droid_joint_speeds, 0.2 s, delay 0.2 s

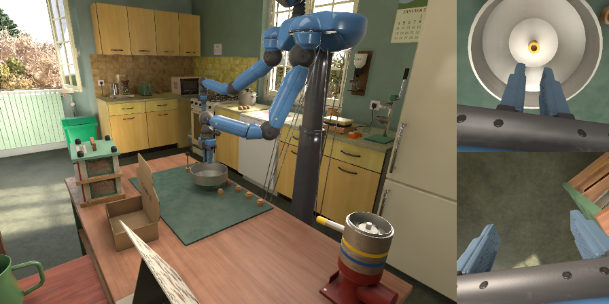R joints 51 50 50 0 -100 -51, 469 -698 1055, 0 0 -100, 0 100 0, 94. L joints -17 13 91 -2 -106 49, 491 100 942, -2 3 -100, -55 84 4, 22. Torso joints 803. Base. Camera 576 1397 1453, -14 -93 -34, -99 14 2

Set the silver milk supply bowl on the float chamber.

[0.00, -0.01, 0.01, 0.00, -0.01, 0.00, 0.00, -0.20, 0.35, -0.64, 0.02, 0.27, 0.09, 0.76, 0.000, 0.000, 0.000, 0.00]
